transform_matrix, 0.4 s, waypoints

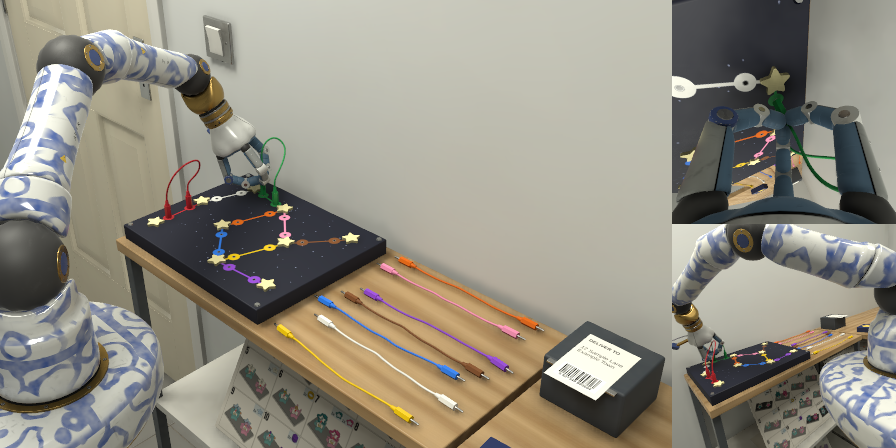R 635 253 58, 33 -34 -88, 68 -57 47, 2, tips 0 -7 129, 9 5 132, -9 4 133. Base. Camera -247 -901 788, 59 63 -50, 72 -69 -2
matrix: 0.660 0.676 0.326 0.635 0.750 -0.567 -0.341 0.253 -0.045 0.470 -0.882 0.058; gripper: 0.002; thumb: 0.000 -0.007 0.129; index: 0.009 0.005 0.132; middle: -0.009 0.004 0.133
base: 0.000 0.000 0.000

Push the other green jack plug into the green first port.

matrix: 0.660 0.681 0.317 0.635 0.749 -0.569 -0.338 0.252 -0.050 0.460 -0.886 0.044; gripper: 0.000; thumb: 0.000 -0.003 0.127; index: -0.001 0.000 0.125; middle: 0.003 -0.002 0.124
